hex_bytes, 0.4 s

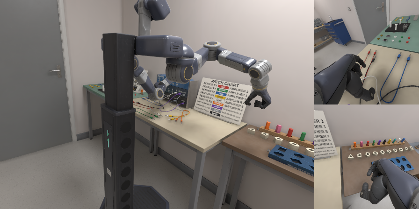R 510 247 829, -20 90 39, 98 17 12, 11, tips 17 29 106, 17 66 107, 6 43 74, -10 40 66, -22 39 60. L 26 354 1492, -13 92 38, 99 10 9, 44, tips 14 -6 120, 15 -87 121, 6 -43 74, -10 -41 66, -22 -39 59. Base. Camera 496, 2 30 95, 100 -6 0

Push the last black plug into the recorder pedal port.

8037FD800800800800E2F80080080080080080080080080080080080080080080083536CAC195A7CE2A28A7800800800800800800800800800800800800800800800800800800
